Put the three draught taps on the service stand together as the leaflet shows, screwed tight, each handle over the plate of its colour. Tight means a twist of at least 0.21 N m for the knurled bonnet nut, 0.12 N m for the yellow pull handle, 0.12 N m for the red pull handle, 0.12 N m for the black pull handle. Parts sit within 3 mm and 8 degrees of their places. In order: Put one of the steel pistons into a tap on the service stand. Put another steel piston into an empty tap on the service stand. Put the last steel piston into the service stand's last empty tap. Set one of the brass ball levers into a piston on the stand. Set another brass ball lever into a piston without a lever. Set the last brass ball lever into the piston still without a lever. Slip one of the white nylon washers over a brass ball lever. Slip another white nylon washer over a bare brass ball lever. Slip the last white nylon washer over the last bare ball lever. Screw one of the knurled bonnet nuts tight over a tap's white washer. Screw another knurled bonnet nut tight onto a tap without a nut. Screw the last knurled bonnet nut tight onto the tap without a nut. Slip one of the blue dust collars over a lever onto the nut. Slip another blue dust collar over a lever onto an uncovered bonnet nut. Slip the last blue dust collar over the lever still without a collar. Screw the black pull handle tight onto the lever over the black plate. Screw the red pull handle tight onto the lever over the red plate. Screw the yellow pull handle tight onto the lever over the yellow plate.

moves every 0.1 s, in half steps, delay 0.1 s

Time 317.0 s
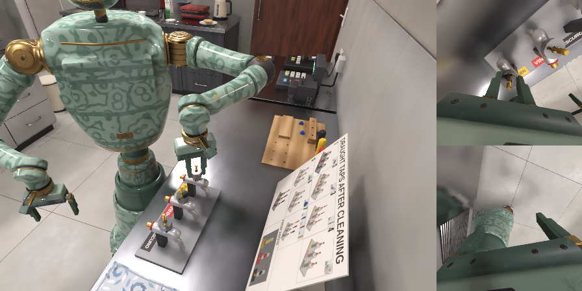C537 R367689388500600500403500476110e305629426 L489638391500600500405500469032e537578445

L499500502500550500492
L499500502499596502500
L499500502499618502500
L501500503499620502500e500530504
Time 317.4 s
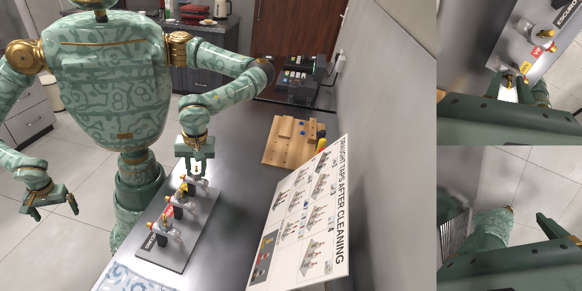C537 R367689388500600500403500476110e305629426 L489638391500600500403500525032e537580445

L501500503499622502500
L502500501499622502500
L502500501500622500500
L502500501500622500500
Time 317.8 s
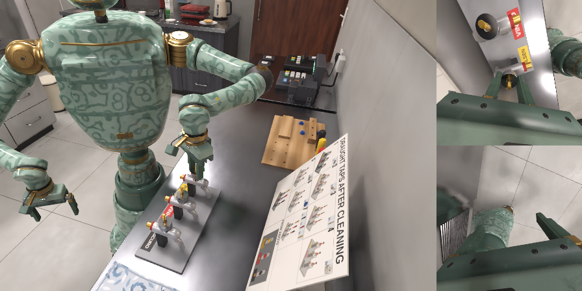C537 R367689388500600500403500476110e305629426 L489638391500600500460500591032e536586445

L502500501500622500500
L502500501500622500500
L502500501499622502500
L503500499499622502500
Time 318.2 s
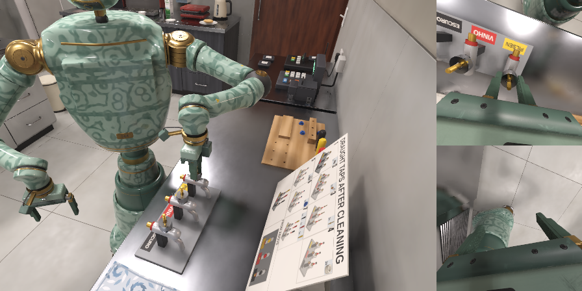C537 R367689388500600500403500476110e305629426 L489638392500600500536500593032e536589445

L503500499499622502500e492530502
L501500498497622501500
L501500498497622501500
L501500498497622501500
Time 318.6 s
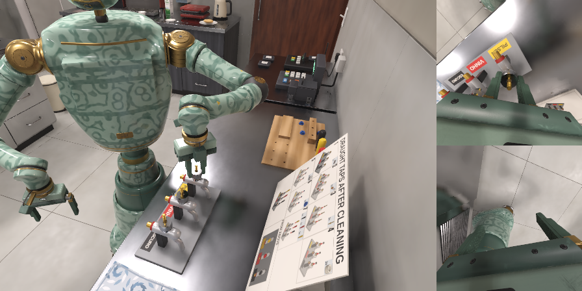C537 R367689388500600500403500476110e305628426 L489638392500600501598500519032e534596446

L501500498499622502500
L501500498499622502500e487536502
L501500498499622502500
L498500499498622503500
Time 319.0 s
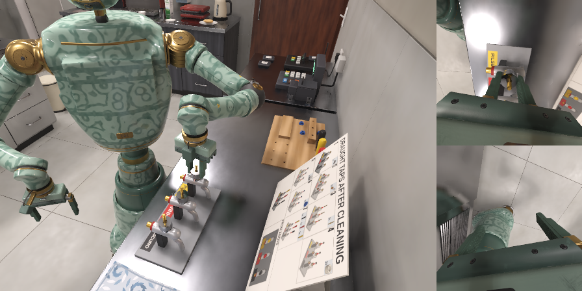C537 R367689388500600500403500476110e305629426 L489638392501600501583500444032e532600446

L498500499498622503500
L498500499499612502500e481534500
L498500499499572502500
hold
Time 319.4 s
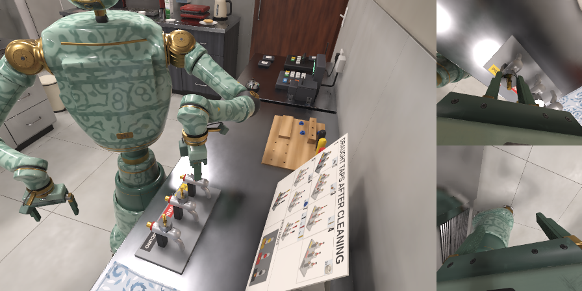C537 R367689388500600500403500476110e305628426 L489638391500600500511500401032e529608446

L500500500500504500500
hold
hold
L500500500500500500514
L500500500500500500512
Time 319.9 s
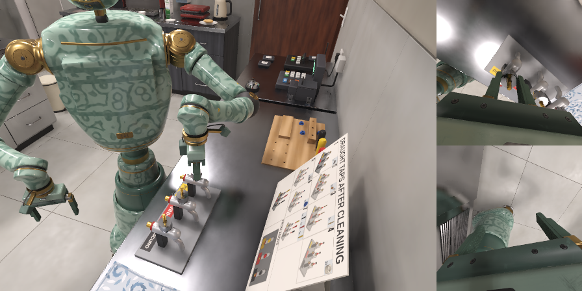C537 R367689388500600500403500476110e305629426 L489638391500600500509500400032e528608446

hold
hold
L499498502500492500514
L499498502500450500500
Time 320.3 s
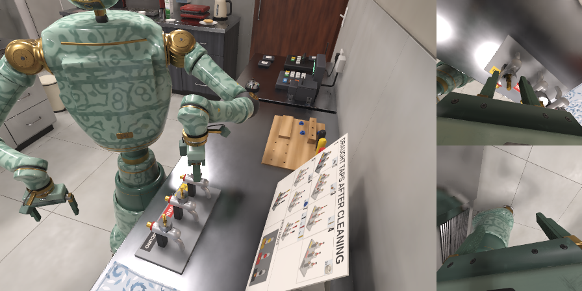C537 R367689388500600500403500476110e305629426 L489638391500600500510500400044e528608446

L500498500500406500500
L500500500500382500500
L500500500500378500500e513472498
L500498500500378500500
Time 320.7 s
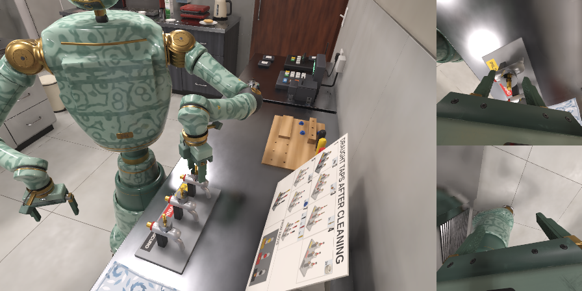C537 R367689388500600500403500476110e305629426 L489639391500600500571500429058e532602446

L500498500500378500500
L499498502502380501500
L501498503503378499500e507476500
L500498500501378498500
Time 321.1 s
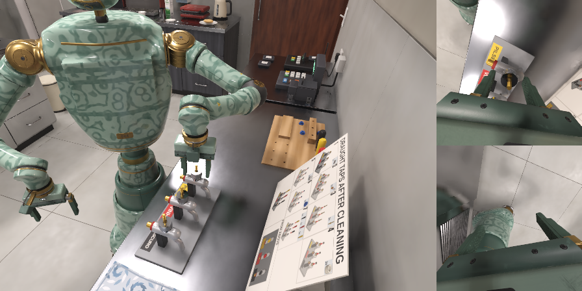C537 R367689388500600500403500476110e305629426 L489638391500600500600500499058e534597446

L500500500501378498500
L500500500500378500500
L502498501500378500500
L499498502500380500500
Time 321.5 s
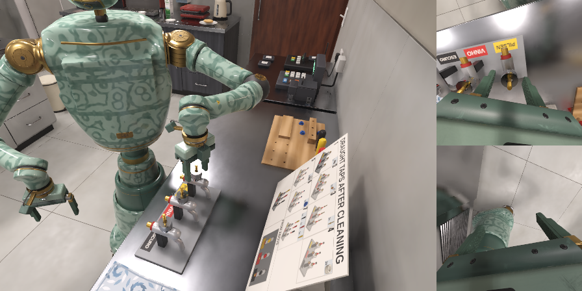C537 R367689388500600500403500476110e305628426 L489639391500600500553500585058e535590446

L499498502500380500500
L500498500501378498500
L500500500503378499500
L499500502502378501500e503486499
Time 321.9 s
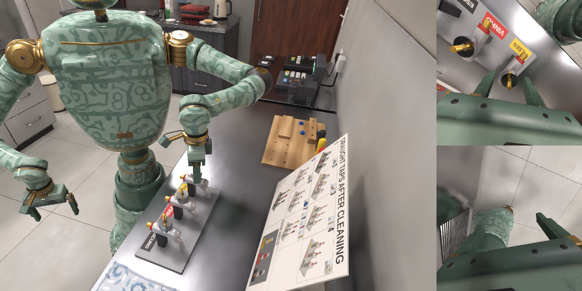C537 R367689388500600500403500476110e305628426 L489638391500600500478500598058e536586445

L499498502500378500500
L500498500500378500500
L500498500500380500500
L499500502501378498500
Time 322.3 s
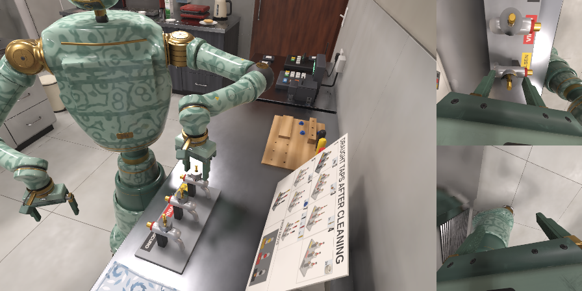C537 R367689388500600499403500476110e305629426 L489639391500600500406500533058e537581445

L499500502501386498467
L500498500500428500500
hold
hold
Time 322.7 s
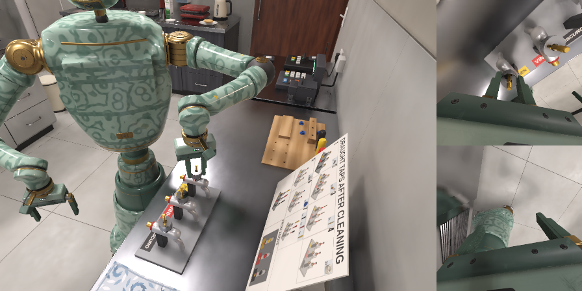C537 R367689388500600500403500476110e305629426 L489639391500600500405500470032e537578445

L500498500499508502500
L500498500499550502500
L500498500500596500490
L500498500500618500500
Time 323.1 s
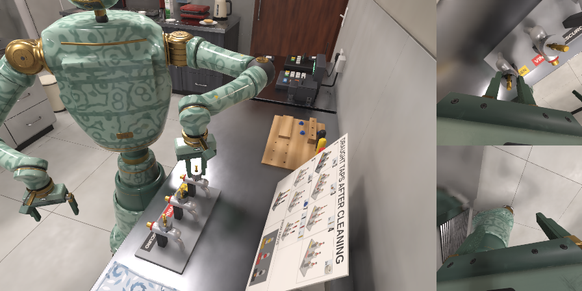C537 R367689388500600500403500476110e305629426 L489639391500600500402500483032e537579445

L500498500499620502500
L500498500499622502500
L500498500499622502500
L500498500500622500500
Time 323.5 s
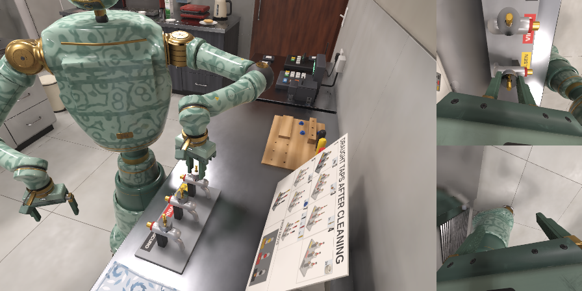C537 R367689388500600500403500476110e305629426 L489639391500600500432500573032e536584445

L500498500500622500500
L500498500499622502500e496528502
L500498500499622502500
L500498500499622502500
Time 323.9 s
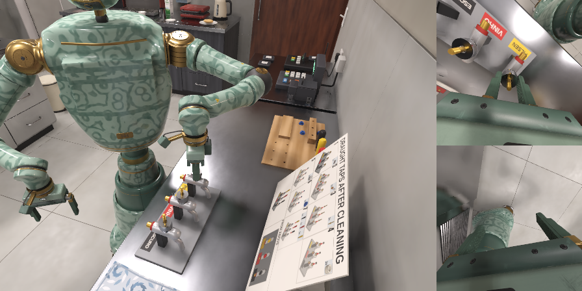C537 R367689388500600500403500476110e305629426 L489639391500600501515500599032e536590446

L500498500497620501500
L500498500497620501500
L500498500499622502500
L500498500499624502500e490530501
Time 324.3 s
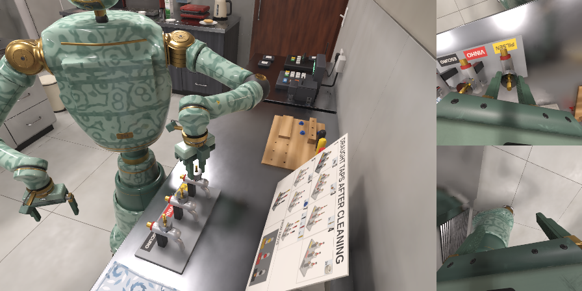C537 R367689388500600500403500476110e305629426 L489639391500600501586500551032e534594446

L500498500497622501500
L500498500497620501500
L500498500499622502500
L500498500499622502500e487534502
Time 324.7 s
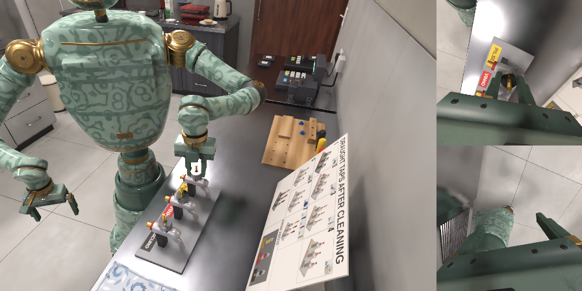C537 R367689388500600500403500476110e305628426 L489639391501600500597499475032e533599446

L500498500499622502500
L500498500499622502500
L500498500499614502500
L500498500499572502500
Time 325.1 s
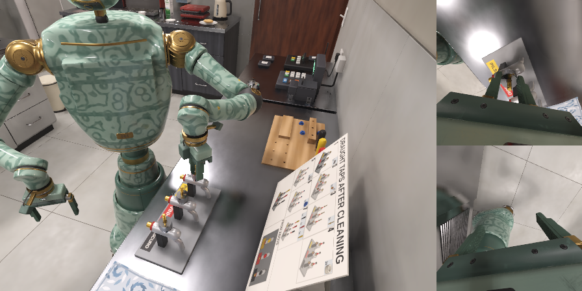C537 R367689388500600500403500476110e305629426 L489639391501600500540500408032e530605446

L500498500499528502500
hold
hold
L500498500500500500514
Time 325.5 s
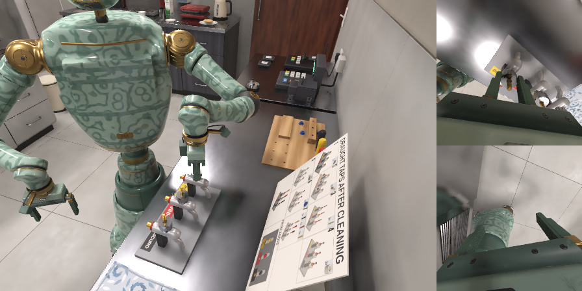C537 R367689388500600500403500476110e305629426 L489639391500600500509500400032e529608446

L500498500500500500512
hold
hold
L499500502501490498514
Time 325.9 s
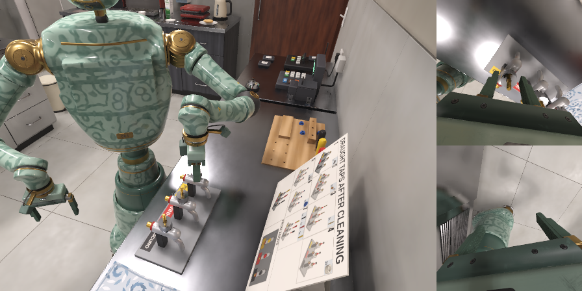C537 R367689388500600500403500476110e305629426 L489639391500600500509500400044e529608446

L499500502501450498500e503492499
L500498500500406500500
L500498500500382500500
L502500501500378500500
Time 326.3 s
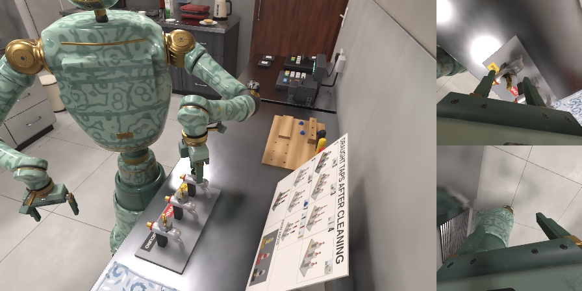C537 R367689388500600500403500476110e305628426 L489639391500600500553500415058e531603446

L499500502500378500500e513472501
L499498502500378500500
L500498500500378500500
L500498500500378500500
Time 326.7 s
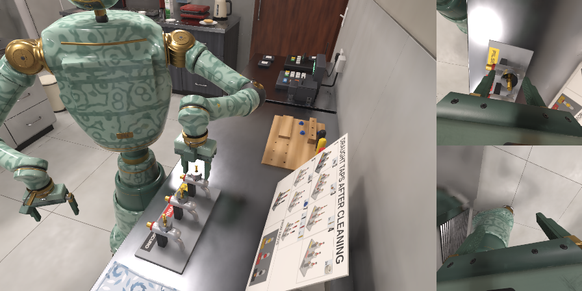C537 R367689388500600500403500476110e305629426 L489639391500600500597500477058e533599446

L499498502502378501500
L499498502503380499500e505480499
L500500500501378498500
L500500500500378500500
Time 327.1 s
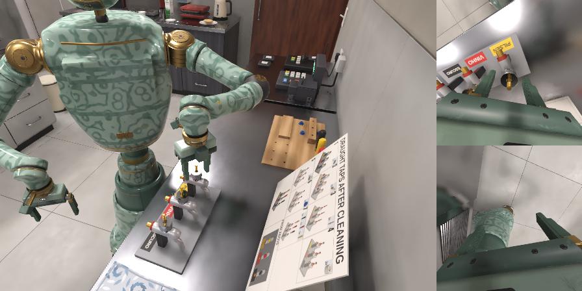C537 R367689388500600500403500476110e305628426 L489639391500600500571500570058e535592446

L500498500500378500500
L499498502500378500500
L499500502501378498500
L500500500502380501500
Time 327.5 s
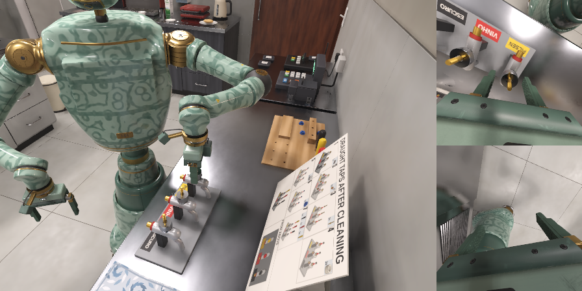C537 R367689388500600500403500476110e305628426 L489639391500600500500500600058e536588446

L500498500502378501500
L502498501500378500500
L501498503501378498500
L499498502500380500500
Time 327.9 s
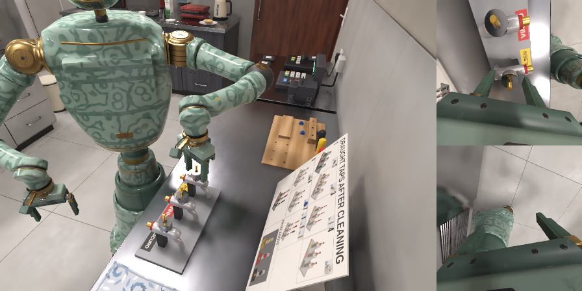C537 R367689388500600500403500476110e305628426 L489639391500600500415500553058e537581445

L498498499500378500500e501486498
L500500500500386500467
L499500502502428501500
L500498500500474500500
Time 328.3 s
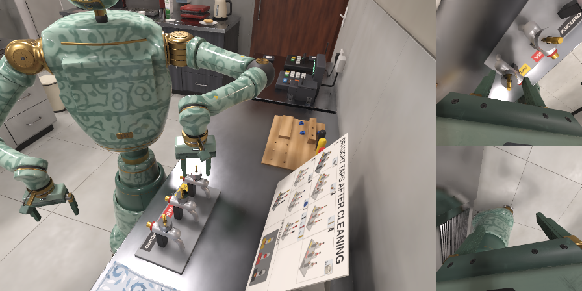C537 R367689388500600500403500476110e305629426 L489639391500600500404500473033e537579445

hold
L500498500500510500500
L500498500500550500500
L500498500500594500490
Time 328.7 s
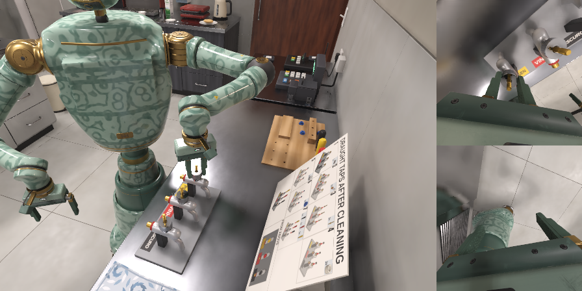C537 R367689388500600500403500476110e305629426 L489639391500600500403500475033e537579445

L500498500499618502500
L500498500499622502500
L500498500499622502500
L500498500500622500500
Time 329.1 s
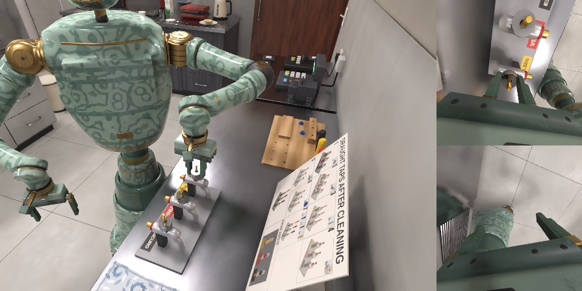C537 R367689388500600500403500476110e305629426 L489639391500600500417500556033e536583445

L502498501500622500500
L502498501499622502500
L502498501499622502500
L502498501500622500500
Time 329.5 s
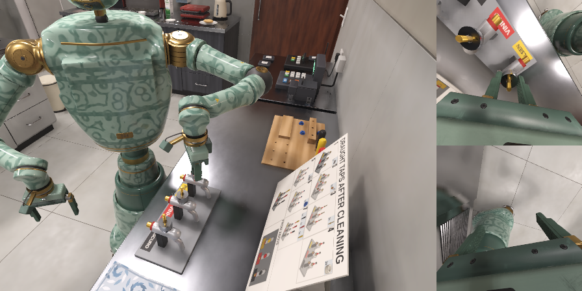C537 R367689388500600500403500476110e305629426 L489639391500600500492500600033e536588446

L502498501498622499500e495528501
L501498498497622501500
L501498498499622502500
L501498498499622502500
